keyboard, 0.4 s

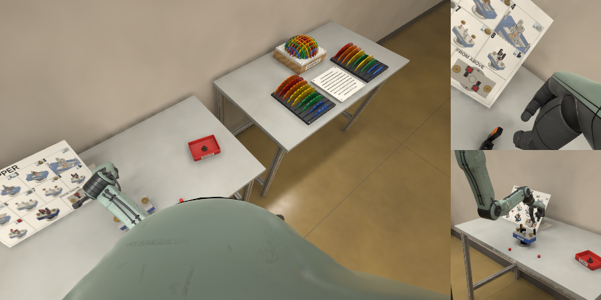R -481 851 361, -2 100 3, -55 -4 83, 9, tips 20 36 149, 21 76 151, 8 53 89, -13 49 79. Base. Camera 988, 0 85 53, 100 0 0

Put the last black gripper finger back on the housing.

> a2 f31 w4 x1
